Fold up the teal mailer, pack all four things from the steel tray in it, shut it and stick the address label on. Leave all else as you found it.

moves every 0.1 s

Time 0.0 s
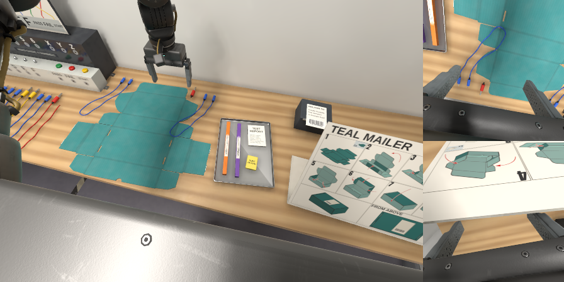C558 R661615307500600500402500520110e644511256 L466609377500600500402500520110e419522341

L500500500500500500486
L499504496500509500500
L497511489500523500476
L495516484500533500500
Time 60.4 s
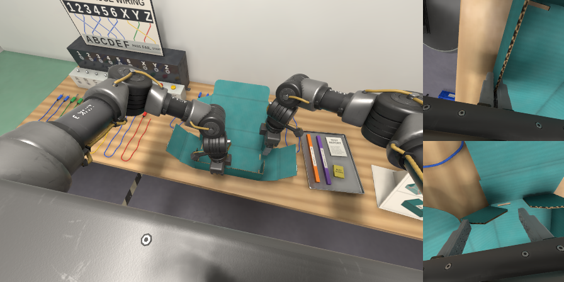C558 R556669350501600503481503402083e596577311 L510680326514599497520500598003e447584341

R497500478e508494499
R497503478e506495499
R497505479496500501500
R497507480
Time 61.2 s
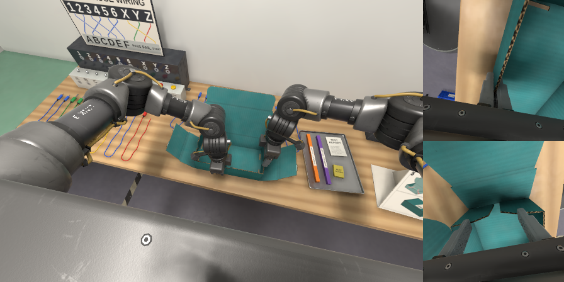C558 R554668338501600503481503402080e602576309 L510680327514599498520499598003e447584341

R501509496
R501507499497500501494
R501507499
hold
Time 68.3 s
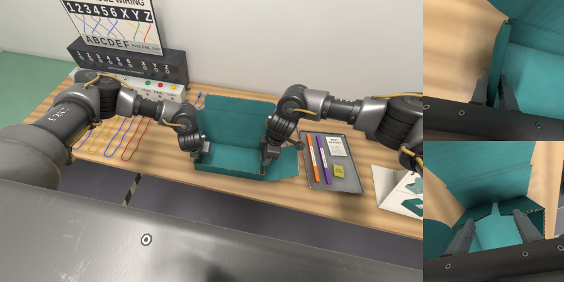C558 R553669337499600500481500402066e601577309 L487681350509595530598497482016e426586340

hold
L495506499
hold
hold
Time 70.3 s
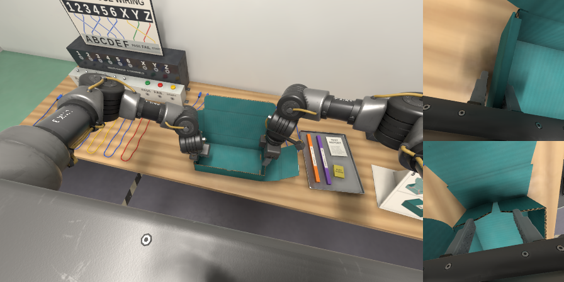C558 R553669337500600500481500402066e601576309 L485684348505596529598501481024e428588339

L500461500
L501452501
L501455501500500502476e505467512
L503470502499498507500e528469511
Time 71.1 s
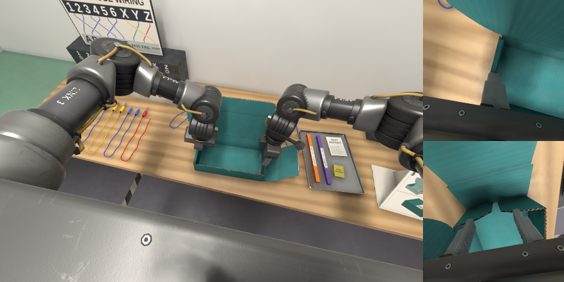C558 R553669337500600500481500402066e601576309 L487666349488596527598516485000e443570345

L500511500500499502500e511501499
L499512500e506502499
R501498499501499500492 L500513501e505502499
R508481495504492501500e517478498 L499513501
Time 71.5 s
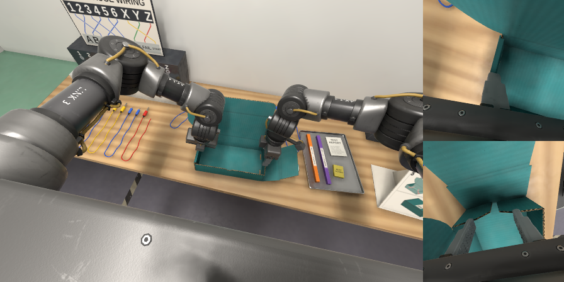C558 R554669337500600501481501402066e602577309 L487668350487595528598517486000e447569345

R516464491508484502477e536464491
R522466486513473504500 L499511501
R525479483516465505479 L499509501
R527487482519461505500 L499508501
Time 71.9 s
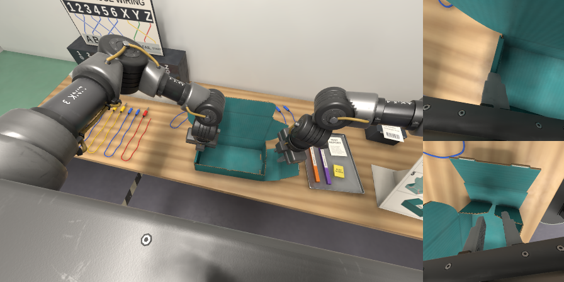C558 R563655330490598520522521405028e620566301 L487667350487595527597517486000e448569345

R527489482520461505489
R527493483519462505500
R528497486519462505496
R532503490519462506500e541503427
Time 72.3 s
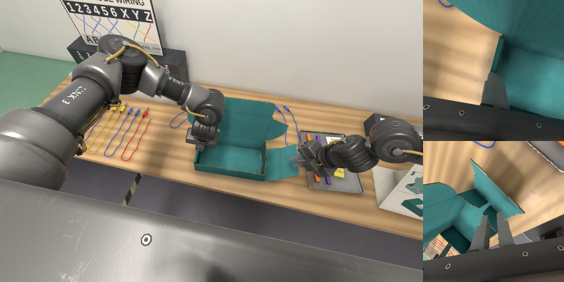C558 R573653324472590533560544433014e644568273 L487667350487595527597517486000e447569345

R535508493519462506500
R538517499519462506500
R538527503519463505500
R526540514515472504500
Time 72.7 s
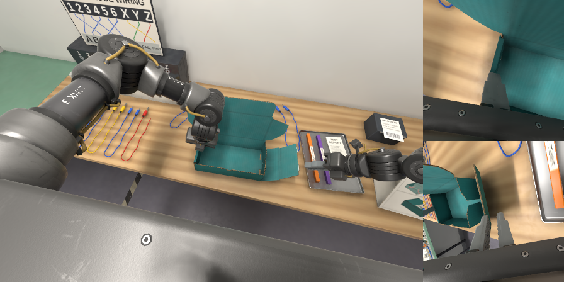C558 R588659322447578534579560487014e652570254 L487667350487595527597517486000e447569346

R510549525508486502500
R500537522502495501500
R498517511500499500500
hold
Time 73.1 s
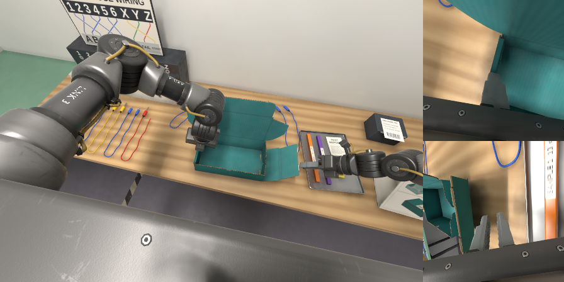C558 R590673328440574531578562502014e647578261 L487667349487595527597517486000e447569345

hold
hold
hold
hold
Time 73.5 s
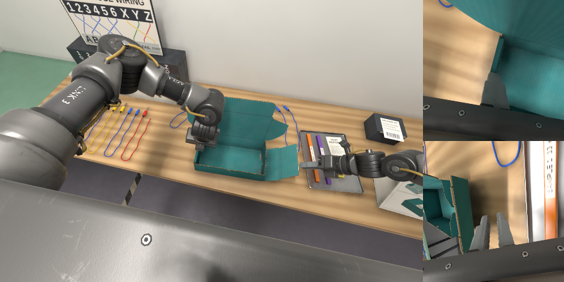C558 R590673328441574532578562502014e647578261 L487667350487595527597517486000e447569345

R499500503
hold
hold
hold
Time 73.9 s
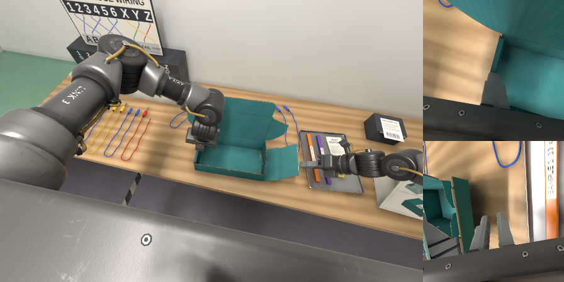C558 R590673329441574532578562502014e647578262 L487667350487595527597517486000e447569345

R487504510500499500524
R476505518500499500540
R471499518500499500540
R474492512500500500537
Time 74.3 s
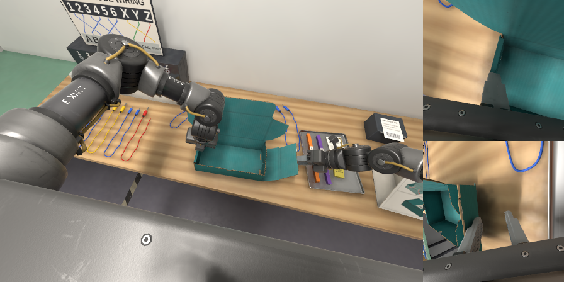C558 R583673334440574531578562503040e643581267 L487667349487595527597517486000e447569345

R472486508501501499500e496494511
R470483507502501498500e496493511
R469485508502500498500
R468489508502500498500
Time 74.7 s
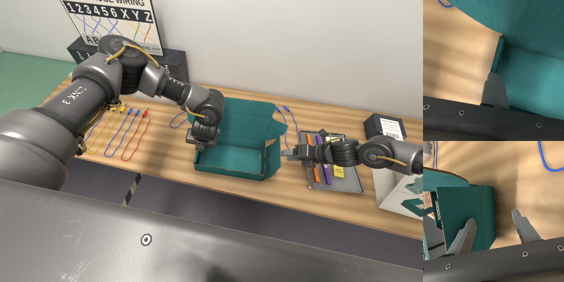C558 R569667337442574534580560504062e641579272 L487668350487595527597517486000e447569345

R469494507502500498500
R470498507502500499506
R472503507502500499500
R475508506
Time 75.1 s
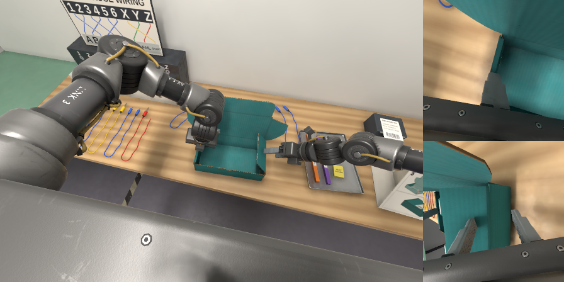C558 R557666339444575536581558505062e637582277 L487668350487595527597517486000e447569345

R477510502502501497500
R477512498503502493500
R480513497502505487500
R485513500501507481500
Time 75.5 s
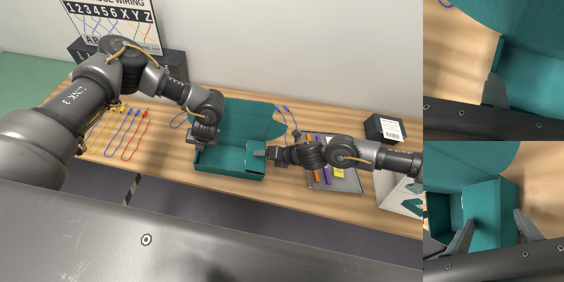C558 R549670339456580541588547502068e631586282 L487668350487595527597517486000e447569345

R491513502502508480500e472502529
R496515502503508481486
R501517501501507483500
R503517501498506485473
